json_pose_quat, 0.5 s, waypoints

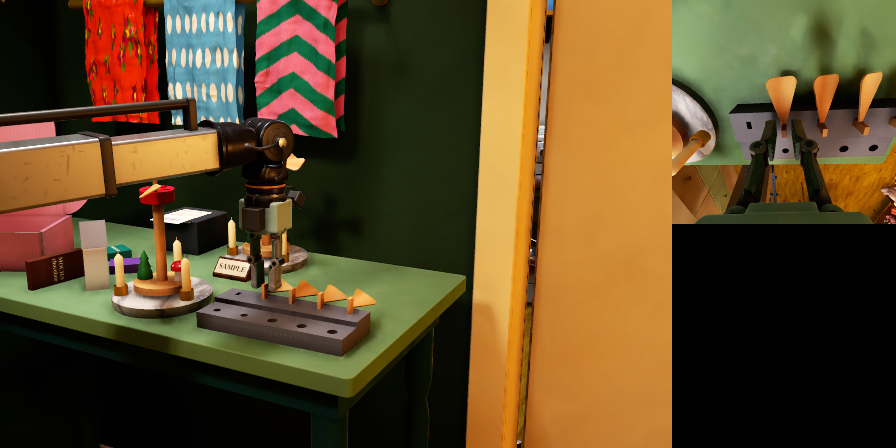R 749 -267 66, -3 0 -100, 3 -100 0, 19. Base. Camera -168 -880 426, 86 45 -24, 47 -88 0
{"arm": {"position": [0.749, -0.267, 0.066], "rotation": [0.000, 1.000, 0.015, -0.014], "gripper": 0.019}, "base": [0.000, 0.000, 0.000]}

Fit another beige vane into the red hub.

{"arm": {"position": [0.749, -0.267, 0.073], "gripper": 0.000}}
